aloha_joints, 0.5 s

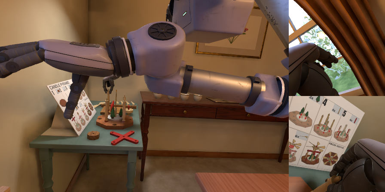R joints -17 40 109 13 -59 44, 414 -485 198, 1 -1 -100, 91 -42 1, 11, tips 15 30 125, 21 57 126, 5 56 125, -12 42 56, -28 40 51. L joints -36 22 134 -29 -33 59, 388 334 342, 61 -1 -79, -77 -26 -58, 96, tips 15 12 123, 26 -105 124, 5 -106 125, -16 -106 122, -40 -102 103. Torso joints 679. Base. Camera 225 601 406, -6 -98 -20, -100 4 7
[-0.626, 0.391, 2.338, -0.506, -0.569, 1.037, 1.00, 0.015, 0.012, 0.123, 0.026, -0.105, 0.124, 0.005, -0.106, 0.125, -0.016, -0.106, 0.122, -0.040, -0.102, 0.103, -0.292, 0.702, 1.899, 0.227, -1.027, 0.770, 0.12, 0.015, 0.030, 0.125, 0.021, 0.057, 0.126, 0.005, 0.056, 0.125, -0.012, 0.042, 0.056, -0.028, 0.040, 0.051, 0.679, 0.000, 0.000, 0.000]

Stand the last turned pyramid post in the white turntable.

[-0.626, 0.392, 2.338, -0.506, -0.568, 1.039, 1.00, 0.015, 0.012, 0.123, 0.026, -0.105, 0.124, 0.005, -0.106, 0.125, -0.016, -0.106, 0.122, -0.040, -0.102, 0.103, -0.285, 0.625, 1.904, 0.178, -1.044, 0.736, 0.00, 0.017, 0.045, 0.120, 0.020, 0.047, 0.122, 0.005, 0.051, 0.123, -0.012, 0.042, 0.056, -0.027, 0.039, 0.051, 0.679, 0.000, 0.000, 0.000]
